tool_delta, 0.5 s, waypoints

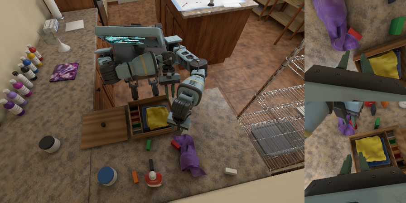R 68 667 504, 6 82 -56, -98 -5 -18, 22. L 98 744 327, 1 100 -5, -92 3 39, 34. Base. Camera 1763, -4 82 57, 100 5 0

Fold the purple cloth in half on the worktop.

R500500500 L506499547501502523500
